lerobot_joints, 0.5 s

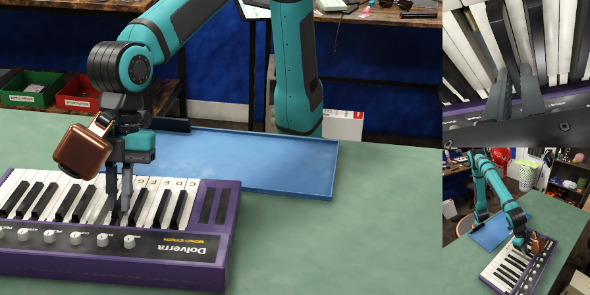R joints 13 7 99 10 57 -32, 773 -136 59, 32 8 -94, -24 97 0, 11. Camera 1556 345 660, -82 -31 -48, -35 94 -1
{"j1.pos": 13.5, "j2.pos": 6.7, "j3.pos": 98.8, "j4.pos": 10.3, "j5.pos": 57.3, "j6.pos": -31.6, "grip.pos": 10}

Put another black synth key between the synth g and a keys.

{"j1.pos": 13.5, "j2.pos": 6.8, "j3.pos": 99.0, "j4.pos": 10.3, "j5.pos": 57.1, "j6.pos": -31.6, "grip.pos": 19}
